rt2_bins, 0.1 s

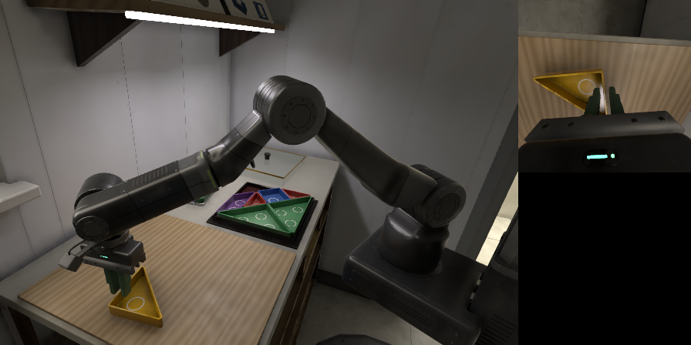R 443 589 42, 0 0 -100, 85 52 0, 16. Base. Camera -76 727 548, 63 -66 -42, -71 -71 6

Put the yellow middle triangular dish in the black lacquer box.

0 128 128 128 128 128 128 255 128 128 128
